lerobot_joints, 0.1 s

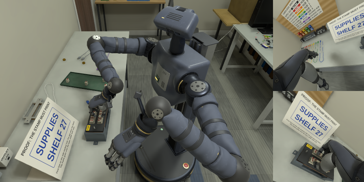R joints 103 11 -101 108 68 -98 122, 487 2 962, 0 0 -100, 90 -44 0, 13, tips 15 27 124, 15 66 125, 6 43 74, -10 41 66, -21 39 59. L joints 74 73 -38 120 79 -97 40, 460 338 1114, 0 0 -100, -100 0 0, 96, tips 15 12 123, 21 -106 124, 4 -106 125, -12 -107 122, -28 -104 102. Torso joints 646. Base. Camera 550 642 1690, -30 -68 -67, -91 41 0
{"right_j1.pos": 103.3, "right_j2.pos": 11.2, "right_j3.pos": -101.1, "right_j4.pos": 108.0, "right_j5.pos": 68.3, "right_j6.pos": -97.8, "right_j7.pos": 121.9, "right_grip.pos": 13, "right_thumb_x.pos": 14.5, "right_thumb_y.pos": 27.2, "right_thumb_z.pos": 124.2, "right_index_x.pos": 15.3, "right_index_y.pos": 66.4, "right_index_z.pos": 125.4, "right_middle_x.pos": 6.5, "right_middle_y.pos": 43.3, "right_middle_z.pos": 74.0, "right_ring_x.pos": -10.4, "right_ring_y.pos": 40.7, "right_ring_z.pos": 66.3, "right_little_x.pos": -21.4, "right_little_y.pos": 39.5, "right_little_z.pos": 59.5, "left_j1.pos": 74.0, "left_j2.pos": 72.8, "left_j3.pos": -37.6, "left_j4.pos": 120.3, "left_j5.pos": 78.5, "left_j6.pos": -97.5, "left_j7.pos": 40.1, "left_grip.pos": 100, "left_thumb_x.pos": 15.1, "left_thumb_y.pos": 12.0, "left_thumb_z.pos": 123.1, "left_index_x.pos": 21.1, "left_index_y.pos": -105.7, "left_index_z.pos": 124.2, "left_middle_x.pos": 4.0, "left_middle_y.pos": -106.2, "left_middle_z.pos": 125.3, "left_ring_x.pos": -12.5, "left_ring_y.pos": -106.9, "left_ring_z.pos": 121.5, "left_little_x.pos": -28.1, "left_little_y.pos": -104.4, "left_little_z.pos": 102.2, "t1.pos": 645.5, "forward.pos": 0.0, "left.pos": 0.0, "turn_left.pos": 0.0}

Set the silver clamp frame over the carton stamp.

{"right_j1.pos": 103.3, "right_j2.pos": 11.1, "right_j3.pos": -101.1, "right_j4.pos": 107.9, "right_j5.pos": 68.3, "right_j6.pos": -97.9, "right_j7.pos": 121.9, "right_grip.pos": 13, "right_thumb_x.pos": 14.6, "right_thumb_y.pos": 26.9, "right_thumb_z.pos": 124.2, "right_index_x.pos": 15.2, "right_index_y.pos": 65.7, "right_index_z.pos": 125.3, "right_middle_x.pos": 6.4, "right_middle_y.pos": 43.4, "right_middle_z.pos": 74.2, "right_ring_x.pos": -10.4, "right_ring_y.pos": 40.6, "right_ring_z.pos": 66.3, "right_little_x.pos": -21.1, "right_little_y.pos": 39.5, "right_little_z.pos": 59.6, "left_j1.pos": 73.9, "left_j2.pos": 73.0, "left_j3.pos": -37.5, "left_j4.pos": 120.3, "left_j5.pos": 78.6, "left_j6.pos": -97.2, "left_j7.pos": 40.0, "left_grip.pos": 100, "left_thumb_x.pos": 15.1, "left_thumb_y.pos": 12.0, "left_thumb_z.pos": 123.1, "left_index_x.pos": 21.1, "left_index_y.pos": -105.7, "left_index_z.pos": 124.2, "left_middle_x.pos": 4.0, "left_middle_y.pos": -106.2, "left_middle_z.pos": 125.3, "left_ring_x.pos": -12.5, "left_ring_y.pos": -106.9, "left_ring_z.pos": 121.5, "left_little_x.pos": -28.1, "left_little_y.pos": -104.4, "left_little_z.pos": 102.2, "t1.pos": 645.5, "forward.pos": 0.0, "left.pos": 0.0, "turn_left.pos": 1.1}
